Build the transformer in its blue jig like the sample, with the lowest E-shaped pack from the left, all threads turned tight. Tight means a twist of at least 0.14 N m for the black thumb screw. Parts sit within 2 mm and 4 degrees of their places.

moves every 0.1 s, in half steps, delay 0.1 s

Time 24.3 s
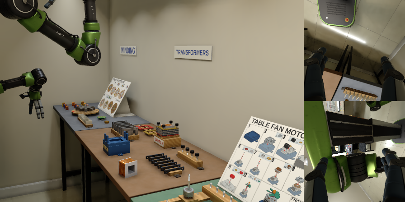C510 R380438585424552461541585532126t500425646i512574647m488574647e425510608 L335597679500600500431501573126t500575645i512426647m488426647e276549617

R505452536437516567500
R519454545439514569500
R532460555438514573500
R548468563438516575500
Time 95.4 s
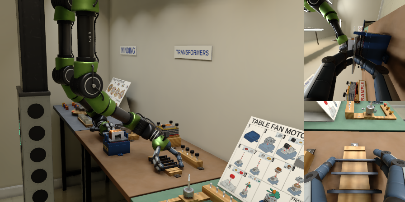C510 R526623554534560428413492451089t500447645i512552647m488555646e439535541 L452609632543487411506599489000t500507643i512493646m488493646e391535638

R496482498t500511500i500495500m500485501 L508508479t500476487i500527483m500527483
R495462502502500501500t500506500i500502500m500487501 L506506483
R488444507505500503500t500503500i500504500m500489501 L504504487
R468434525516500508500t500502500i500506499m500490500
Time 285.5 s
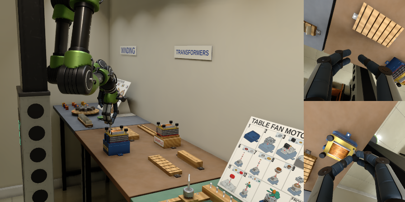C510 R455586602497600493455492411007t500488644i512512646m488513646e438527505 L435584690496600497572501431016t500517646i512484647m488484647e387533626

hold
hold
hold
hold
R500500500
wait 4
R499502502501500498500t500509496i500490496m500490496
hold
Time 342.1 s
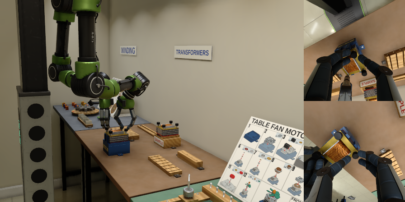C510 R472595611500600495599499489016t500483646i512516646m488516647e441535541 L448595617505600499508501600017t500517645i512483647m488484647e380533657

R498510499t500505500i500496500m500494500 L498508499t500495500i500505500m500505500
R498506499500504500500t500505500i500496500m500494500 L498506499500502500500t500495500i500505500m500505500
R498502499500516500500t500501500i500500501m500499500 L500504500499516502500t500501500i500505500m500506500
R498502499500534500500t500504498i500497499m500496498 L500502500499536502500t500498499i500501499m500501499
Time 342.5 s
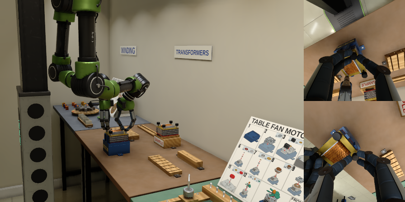C510 R472596611500600495599499486010t500486646i512514647m488513647e441535540 L448597617505600499511501599010t500515646i512487647m488488647e380532657

R500502500500564500500t500508496i500494497m500493497 L500502500500564500500t500494497i500503498m500503498
R502500501500592500500t500510495i500491496m500491496 L500500500500592500500t500489496i500506497m500505497
R502500501500616500500i500493497 L501500498500616500500t500488495i500508497m500507497
R502498501500630500500m500493497 L501498498500630500500
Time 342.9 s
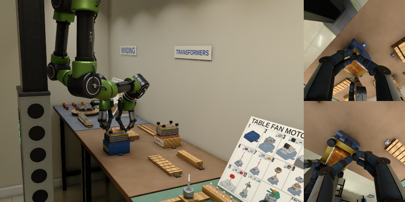C510 R472597611498600494587499452007t500487645i512513646m488511646e438535537 L448597617503600497546501589008t500513645i512488646m488489646e377531661

R502498501501638498500 L500498496499638497500
R503498499501638498500 L500498496499638497500
R503498499503630499500 L500498496499630497500
R502498496503618499500 L499498497499618497500
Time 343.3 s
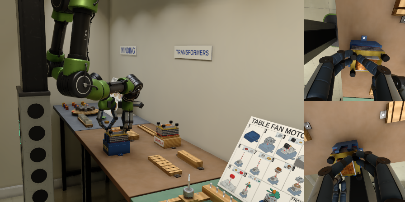C510 R473597611495600497519498402007t500487645i512513646m488511646e430532525 L449597616499600495597502522007t500514645i512488646m488489646e365527667

R502498496504596497500 L500498496499596497500
R501498498502572496500t500508497i500495498m500494498 L499498497497574496500t500491497i500506498m500505498
R501498498501534498500t500503499i500498499m500498499 L501498498497534496500t500496499i500502499m500502499
R499498497501494498500t500499500i500501500m500501500 L500498500498494499500t500501500i500499500m500499500
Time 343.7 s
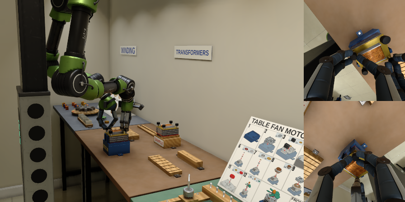C510 R473597611494600500475499403008t500487645i512513646m488511646e429531520 L449597616497600496598502478008t500514645i512488646m488489646e359525664

R498500499500454500500t500498500i500502500m500502500 L498500499500454500500t500502500i500498500m500498500
R498500499500422500500t500498500i500502500m500502500 L497500501499422502500t500503500i500498500m500498500
R497500501500396500500 L499500502500396500500
R497498501500378500500 L501498503501378498500
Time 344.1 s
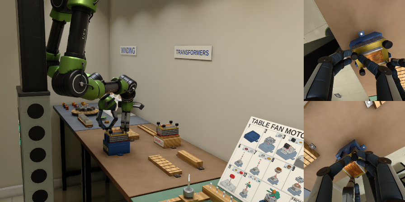C510 R473597611495600498501498400013t500484645i512515646m488513646e429531522 L448597616498600495600502504014t500517646i512486646m488487646e361525666

R497498501502366501500i500499500 L502498501501366498500t500499499
R496498500502360501500i500499500 L500498500501360498500
R496498500501364503500m500502500 L500498500501362498500
R496498498501370503500i500501500m500499500 L498498499503370499500t500501500
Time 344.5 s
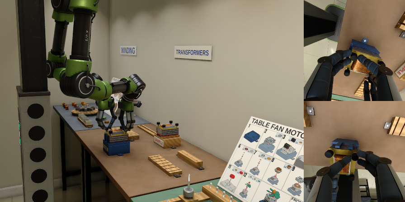C510 R472597611498600496569498428013t500484645i512515646m488514646e433534531 L448597617503600495570502572014t500517645i512485646m488486646e370529666

R498498499499390502500t500504500i500501500m500495500 L496498498502390501500t500497501i500504500m500504500
R498498499499416502500m500495500 L496500498502416501500m500499500
R498498499499456502500t500504501m500501500 L498500499502454501500t500496500i500505500
R498500499499498502500t500502499i500499500m500498499 L498500499502496501500t500499500i500501500m500501500
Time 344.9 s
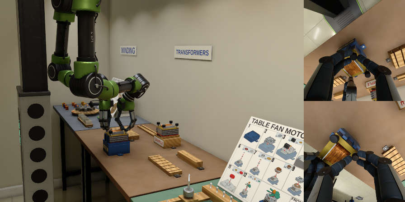C510 R472597611500600495598499482010t500486646i512516646m488512647e440535540 L448597617506600498515501599011t500515646i512488647m488486646e379532658

R500500500500542500500t500505497i500495499m500494497 L499500497499542502500t500496498i500503498m500505499
R502500501498578499500t500508495i500492497m500491496 L501500498499578502500t500492496i500506497m500508498
R501500503500606500500i500494498 L503500499500606500500t500493497m500505498
R501498503500624500500t500506498i500498499m500494498 L501498498500626500500
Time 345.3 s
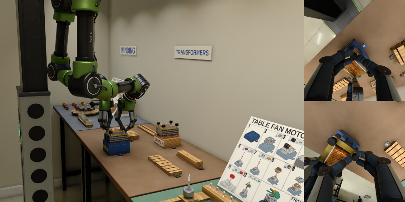C510 R472597611498600494590499457008t500487644i512513645m488511646e439535538 L448597617504600497540502592008t500514645i512488646m488488646e377532660

R502498501501636498500i500498500 L502498496501636498500
R503498499501640498500t500507498i500497499 L502498496499640497500m500504499
R503498499501634498500t500508497i500496499m500492498 L500498496499634497500t500492497m500505499
R503498499503622499500t500509496i500495498m500492497 L500498496499624497500t500491496i500506498m500506498
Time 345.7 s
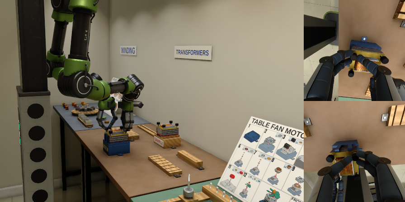C510 R473597611495600496535498406008t500487645i512513646m488511646e432533529 L448597617500600495592502538008t500514645i512489646m488488646e368528667

R501498498503604499500 L500498496499606497500t500490496i500507498
R501498498503584499500 L502498496499582497500i500506498
R501498498503552499500t500505498i500497499m500496498 L502498496497550496500t500494498i500503499m500503499
R501498498501510498500t500501500i500499500m500499500 L501498498498510499500t500499500i500500499m500501500
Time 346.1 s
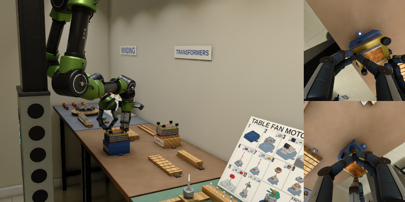C510 R473597611494600500478498403008t500487644i512513645m488511646e429531521 L449597616497600496598502481008t500514645i512489646m488489646e360525665

R498498499501470498500t500499500i500502500m500501500 L498498499498470499500t500502500i500499500m500499500
R498500499500434500500t500498500i500503500m500502500 L498500499499434502500t500503500i500498500m500498500
R498500499500406500500i500502500 L498500499500406500500
R497500501500384500500 L499500502500384500500
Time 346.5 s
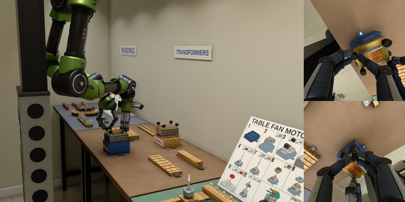C510 R473597611495600499495498400012t500484645i512515646m488512646e429531521 L448597616498600495600502498013t500517645i512487646m488487646e360525665

R496498500502370501500i500499500 L501498503501370498500
R496498500502362501500 L501498503501362498500
R497498501501362503500 L500498500501360498500
R498498499501368503500i500499500 L498498499503366499500t500499500i500499500m500498500
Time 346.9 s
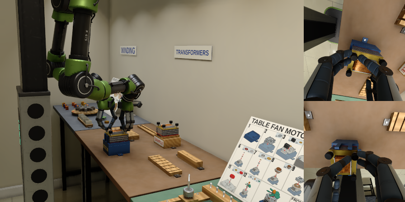C510 R472597611498600496563498423013t500484645i512515646m488513646e432533530 L448597617502600494576502565014t500517645i512486646m488486646e369528666

R498498499501380503500t500503501i500502501m500495500 L498498499503380499500t500496500i500504500m500505500
R496498498499404502500i500502501 L498498499502404501500m500505500
R498498499499436502500t500504500m500501500 L498498499502436501500t500496500i500504500m500505500
R497498501500482500500t500502499i500498500m500498499 L498500499501480503500t500499500i500501500m500502499
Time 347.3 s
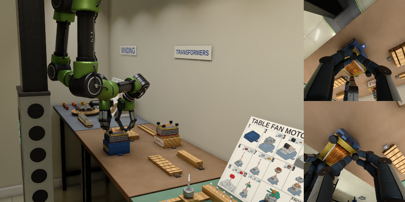C510 R472597611500600495597499477011t500486646i512516647m488511647e439535538 L448597617506600498520501598010t500515645i512488647m488487647e378532660

R499500502500524500500t500505497i500495498m500495497 L498500499501524503500t500496498i500504498m500505498
R501500503498566499500t500507497i500493498m500492497 L501500498499566502500t500492497i500507497m500508497
R501500503498596499500t500506497i500495498 L501500498500596500500t500491496i500508497m500508497
R501498503500618500500 L501500498500618500500t500494498i500505498m500505498
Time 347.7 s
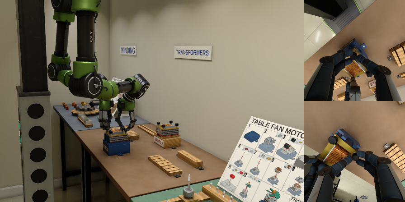C510 R472597611499600494593499463008t500487645i512514646m488511646e439535539 L448597617504600497534501594008t500514645i512488646m488489647e378532659

R502498501501632498500i500497499m500494498 L501500498500632500500i500505498
R503498499501638498500t500507498m500493498 L501500498500638500500i500506498m500505498
R503498499503638499500t500508497i500496499m500492497 L501498498498638499500t500492496i500507497m500506497
R503498499503628499500t500509496i500495498m500492497 L499500497499628497500t500491496m500507497
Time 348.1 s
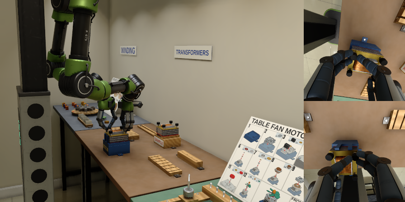C510 R473597611496600495543498410008t500487645i512514646m488510646e433533530 L448597617500600495589502546008t500514645i512489646m488489646e370528666

R503498499503614499500t500510496 L500500496499614497500
R503498499503592499500 L502498496499592497500
R503498499503568499500 L502498496497568496500m500506498
R501498498501542498500t500508497i500497499m500493497 L502498496497542496500
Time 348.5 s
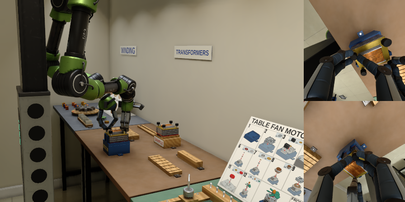C510 R473597611494600500477499403007t500487645i512513646m488510646e429531520 L449597616497600496598502480007t500514645i512489646m488490646e359525664

Ri500496499 Lt500494498i500504499m500504499
R501498498 L501498498
Rt500506498i500497499m500495498 Lt500494498i500506498m500505498
Lt500493497i500507497m500506497
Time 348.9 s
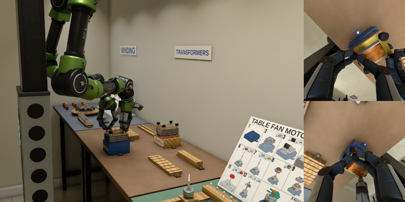C510 R473597612494600501468499405007t500487645i512514646m488510646e430531519 L449597616498600495596500471008t500514645i512488646m488489647e358525663

Ri500496499m500494498 Lt500494498i500506498m500505498
R501498498500490500500t500504499i500498500m500497499 L501498498500492500500t500497499i500503499m500502499
R499498497500476500500t500500499i500499500m500499500 L501498498500476500500t500501500i500500501m500500501
R499500497500452500500t500499500i500501500m500501500 L498500499501452503500t500501500i500498500m500499500
R499500497500426500500t500498500i500503500m500503500 L497500501501426503500t500503500i500497500m500498500
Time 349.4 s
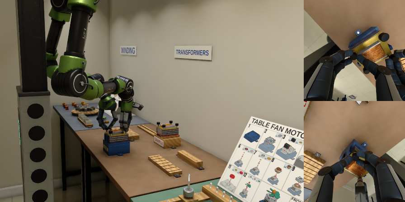C510 R473597612495600501472499404009t500486645i512514646m488511647e429531519 L449597616498600495597501476009t500514645i512488647m488488647e358525663

R498500499500402500500 L497500501500404500500
R497500501500382500500i500501500 L499500502501382498500m500498500
R497500501502370501500i500499500 L502500501501368498500
R497498501502362501500t500500499 L502498501501360498500
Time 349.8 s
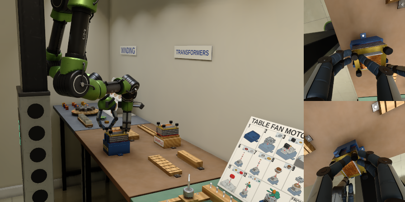C510 R473597611496600496530498405014t500484645i512516646m488513647e431533527 L448597617500600494594502533015t500518645i512485647m488486647e367527667

R497498501501362503500 L500498500501362498500
R496498498501368503500 L498498499503368499500t500499500i500499500m500498500
R496498498501384503500t500503501i500495500m500495500 L498498499502384501500t500496501i500505500m500506500
R496498498499408502500 L496498498502408501500
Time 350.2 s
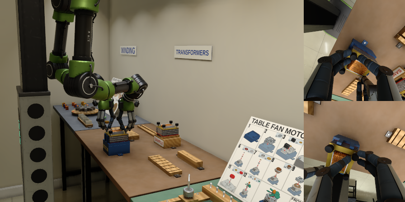C510 R472597611499600495588499453013t500484644i512515646m488514647e438535537 L448597617505600496544501590015t500517645i512485647m488485647e377531661

R498498499499442502500t500503501i500499500m500499500 L496498498502440501500t500496501i500506500
R497498501500484500500t500501499i500498499m500498499 L498500499502484501500t500499499i500502499m500503499
R499498502500528500500t500504498i500494498m500495498 L498500499500528500500t500495497i500504498m500506497
R499498502498568499500t500508496i500491497m500492497 L500500500499568502500t500491496i500507497m500508496
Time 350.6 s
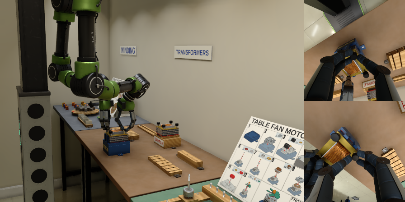C510 R472597611500600495598499483010t500486646i512515647m488512647e440535540 L448597617505600499514501599010t500515646i512488647m488488648e379532658

R499498502498598499500t500506497i500493497m500493497 L500500500500598500500t500489495i500509496m500509496
R499498502500620500500i500495498 L501500498500620500500
R502498501501632498500 L501498498500634500500
R502498501503640499500t500506498 L501498498500640500500t500490496
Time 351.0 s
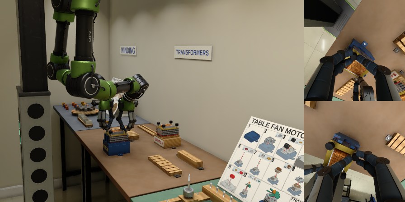C510 R473597611498600494580498439008t500486645i512512646m488511647e436534535 L448597617503600496558502582007t500514645i512489646m488490647e374530663

R502498501503636499500t500507498i500494498 L501498498499636497500i500508497
R503498499503626499500t500508497m500493497 L499498497499626497500
R503498499503612499500t500510496i500493497m500492497 L499498497499612497500
R501498498503590499500 L502498496497590496500
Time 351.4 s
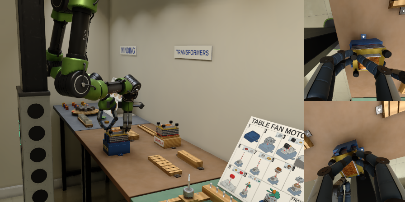C510 R473597611495600497514498401008t500486645i512512646m488510646e430532524 L448597616498600495598503517007t500514645i512489646m488490646e364526667

R500498500503564499500t500507497i500495498m500495498 L502498496497562496500t500493497i500505498m500505498
R500498500501522498500t500502500i500499500m500498500 L501498498497522496500t500498499i500501499m500502499
R500498500500482500500t500499500i500501500m500501500 L500498500498482499500t500501500i500499500m500499500
R498498499500442500500t500497500i500502500m500502500 L498500499500444500500t500503500i500498500m500498500
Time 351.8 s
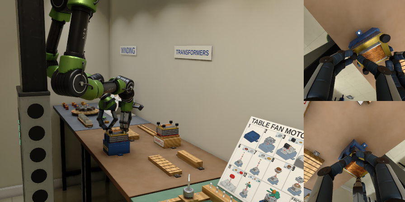C510 R473597611495600500473499404008t500486645i512512646m488511647e429531519 L449597616498600495597501477008t500514645i512488647m488489647e358525663

R498500499500416500500i500502500m500503500 L499500502500416500500t500503500i500498500m500497500
R497500501500390500500m500502500 L499500502500390500500i500498500m500498500
R497500501502374501500 L501498503501374498500
R496498503502364501500 L502498501501362498500
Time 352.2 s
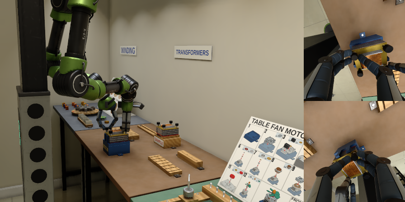C510 R473597611495600497514498401013t500483645i512514647m488513647e430532524 L448597617499600495599502517014t500518645i512486647m488487647e363526667

R497498501502360501500i500501500m500503500 L500498500501360498500i500499500m500499500
R496498500501366503500 L498498499501364498500t500499500i500499500m500497500
R496498498501374503500t500502501i500496500m500496500 L498498499502374501500t500498501i500503500m500504500
R496498498499398502500t500503501i500495500 L496498498502398501500t500496501i500505500m500506500
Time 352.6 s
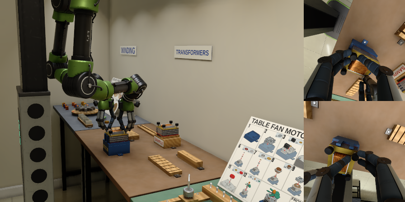C510 R472597611499600495580498439015t500483645i512515647m488515647e436534534 L448597617504600495558502581015t500518645i512485647m488485647e374530664

R498498499499424502500t500504501i500498500m500494500 L496498498501424503500t500496500i500505500
R498498499499468502500t500505500i500500499m500500499 L496500498501468503500t500494500i500500499m500502500
R498498499499510502500t500502499i500497499m500497499 L498500499501508503500t500497499i500502499m500504498
R499500502498554499500t500505498i500493498m500494498 L500500500500554500500t500494497i500505498m500507497
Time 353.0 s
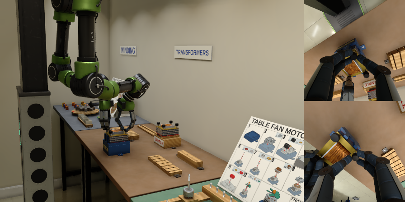C510 R472597611500600495599499483010t500486646i512514647m488512647e440535540 L448597617505600498514501599009t500515646i512488647m488488648e379532658

R499500502498588499500t500509496i500490497m500490497 L500500500500588500500t500490495i500509497m500510496
R500498500500614500500t500511495i500490496m500490496 L501500498500614500500t500489495i500510496
R500498500500630500500t500509496i500492497m500492497 L501500498500628500500t500490496i500509497
R502498501501638498500t500507497i500493498 L501498498501636498500
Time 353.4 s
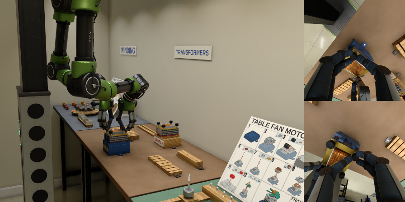C510 R473597611498600494584499445007t500487645i512512647m488511647e437534536 L448597617503600496552502585007t500513645i512488646m488489647e375531662

R502498501501638498500t500509497 L499498497499638497500
R503498499503630499500t500510496i500492497m500491497 L499498497499632497500
R501498498503620499500m500491496 L499498497499620497500
R501498498503598499500t500511495 L502498496499598497500
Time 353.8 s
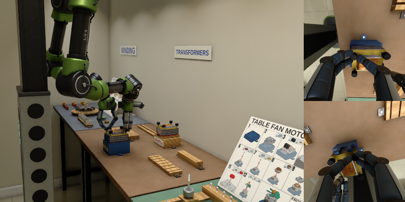C510 R473597611495600497521498402007t500487645i512512647m488511647e430532526 L448597616499600495597502524007t500514645i512489646m488490647e365527667

R501498498503576499500t500510496m500492497 L502498496499576497500t500490496i500507497m500507497
R500498500503538499500t500504498i500497499m500497499 L501498498499538497500t500496499i500503499m500503499
R500498500501500498500t500499500i500501500m500501500 L501498498499498497500t500501500i500499500m500499500
R498498499501458498500t500498500i500502500m500502500 L498500499500458500500t500502500i500499500m500499500
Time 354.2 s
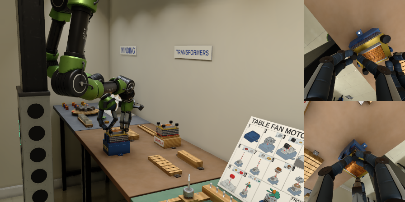C510 R473597611494600500474499403007t500486645i512512647m488510647e429531520 L449597616497600496597501477008t500514645i512488647m488490647e359525664

R498498499500426500500t500497500i500503500m500503500 L497500501499426502500t500503500i500498500m500498500
R497500501500398500500t500497500i500503500m500504500 L499500502500400500500t500503500i500497500m500497500
R497500501500378500500m500503500 L501500503501380498500
R496500503502366501500i500502500m500503500 L502498501501366498500
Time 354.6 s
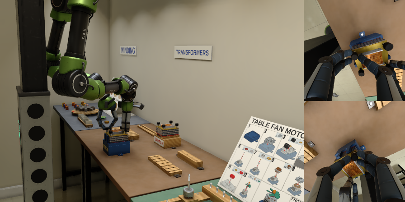C510 R473597611495600497516498401015t500482646i512515647m488514647e430532525 L448597616499600495598502518015t500518646i512485647m488487647e365527667

R497498501502360501500t500501500 L502498501501360498500
R497498501501364503500t500501500 L500498500501362498500t500499500m500498500
R496498498501370503500 L498498499503368499500i500499500
R496498498499388502500t500505500i500494500m500494500 L496498498502386501500t500495500i500505500m500506500
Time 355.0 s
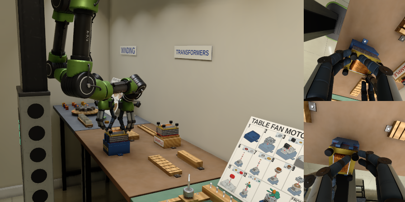C510 R473597611498600495575498434017t500482646i512516647m488516647e435534533 L448597617503600495564502577016t500518646i512484647m488485647e373530664

R496498498499412502500t500505500 L496500498502412501500t500495500
Rt500505500i500494500m500494500 Lt500495500i500506500m500507499
R498498499499494502500t500501499i500498499m500498499 L498500499502494501500t500498499i500502499m500503498
R498500499500538500500t500505498i500495498m500495498 L498500499499538502500t500494497i500504498m500505497
